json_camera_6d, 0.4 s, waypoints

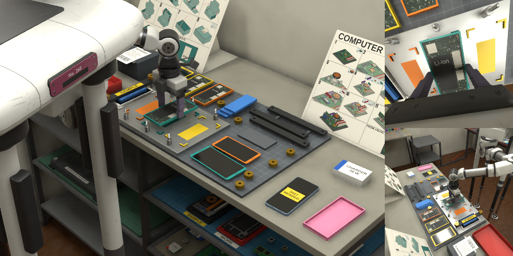R -66 -60 1977, 2 84 54, 67 39 -63, 78. Base. Camera 1929, -2 -84 -54
{"arm": {"position": [-0.066, -0.060, 1.977], "rotation": [0.742, -0.375, 0.556, 0.671, 0.392, -0.630], "gripper": 0.078}, "base": [0.000, 0.000, 0.000]}

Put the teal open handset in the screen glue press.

{"arm": {"position": [-0.066, -0.050, 1.983], "rotation": [0.717, -0.388, 0.578, 0.696, 0.377, -0.610], "gripper": 0.073}, "base": [0.000, 0.000, 0.000]}
